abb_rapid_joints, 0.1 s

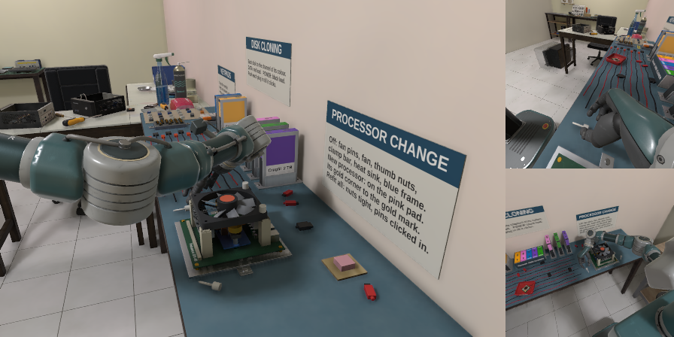R joints 74 24 -81 64 123 -84 -45, 513 8 40, -53 0 -85, -1 100 0, 13, tips 15 27 124, 15 67 125, 6 44 74, -10 40 66, -21 39 60. Torso joints 612. Base. Camera 371 -772 429, 34 86 -38, 93 -37 -1
MoveAbsJ [74.2,23.5,-81.2,63.8,123.4,-83.8,-44.6], vmax, fine, tool0;
g_MoveTo 12.8;
Set_thumb [14.8,27.4,124.4];
Set_index [15.1,66.8,125.2];
Set_middle [6.3,43.5,74.1];
Set_ring [-9.7,40.2,65.8];
Set_little [-21.1,38.7,59.8];
Set_torso [612.5];
Set_base [0.0,0.0,0.0];

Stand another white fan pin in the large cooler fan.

MoveAbsJ [72.8,23.6,-81.2,63.4,122.7,-82.6,-45.0], vmax, fine, tool0;
g_MoveTo 13.2;
Set_thumb [14.9,27.4,124.4];
Set_index [14.7,66.8,125.1];
Set_middle [6.2,43.8,74.2];
Set_ring [-9.8,40.2,65.8];
Set_little [-20.9,38.6,59.8];
